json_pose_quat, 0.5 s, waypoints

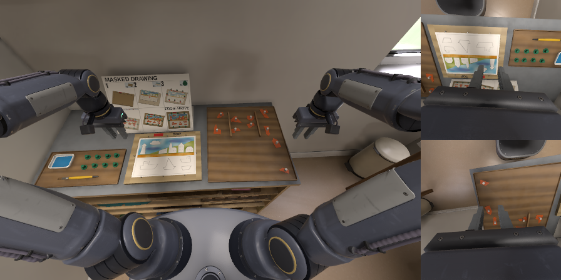R 401 -329 272, 0 0 -100, 0 100 0, 30. L 400 329 272, 0 0 -100, 0 100 0, 30. Base. Head 0 56. Camera 43 -1 770, 56 0 -83, 0 -100 0
{"right": {"position": [0.401, -0.329, 0.272], "rotation": [0.000, 0.001, -1.000, -0.001], "gripper": 0.030}, "left": {"position": [0.400, 0.329, 0.272], "rotation": [0.000, -0.001, 1.000, -0.002], "gripper": 0.030}, "base": [0.000, 0.000, 0.000], "head": [0.001, 0.976]}

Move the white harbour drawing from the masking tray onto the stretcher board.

{"right": {"position": [0.402, -0.327, 0.272], "rotation": [0.000, 0.001, -1.000, -0.002]}, "left": {"position": [0.400, 0.330, 0.271], "rotation": [0.000, 0.004, 1.000, 0.000]}, "base": [-0.004, 0.091, 0.038], "head": [0.002, 0.976]}
